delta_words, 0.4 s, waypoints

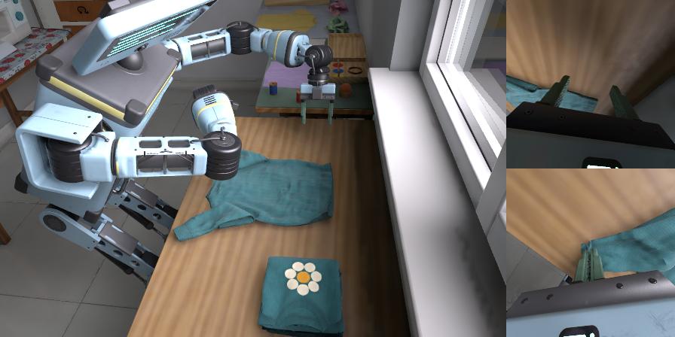R -158 782 1092, 10 99 11, 72 0 -69, 3. L 169 713 1121, -4 94 -34, 98 -2 -18, 75. Base. Camera 798, -4 63 78, 100 6 0

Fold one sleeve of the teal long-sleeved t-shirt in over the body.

R right 3 up 11 near 3 tipaway 1 cw 1 close 2 L right 0 B500500500
